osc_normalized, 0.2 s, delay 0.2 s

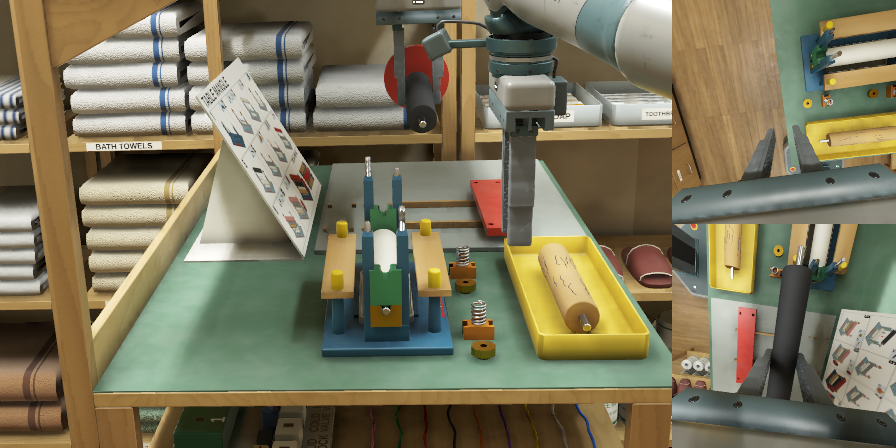R 664 -295 237, 0 -7 -100, 100 5 0, 43. L 553 232 190, 0 0 -100, 7 -100 0, 32. Base. Camera 639 1187 504, 11 -95 -31, -99 -10 -4

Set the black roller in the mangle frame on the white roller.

[0.047, 0.284, 0.000, 0.019, -0.001, -0.005, 0.48, 0.000, 0.002, 0.000, 0.000, 0.000, 0.000, 0.50, 0.000, 0.000, 0.000]
